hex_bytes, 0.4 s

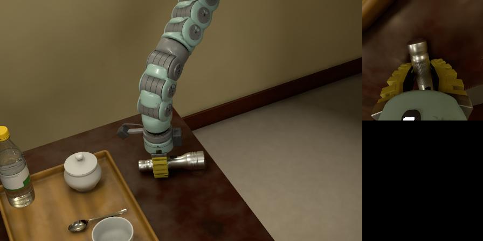R -102 1032 1077, 0 100 -1, -3 1 100, 26. Camera 1046, -3 64 77, 100 5 0

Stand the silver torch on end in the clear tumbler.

8077F35C180C8207FBFEB
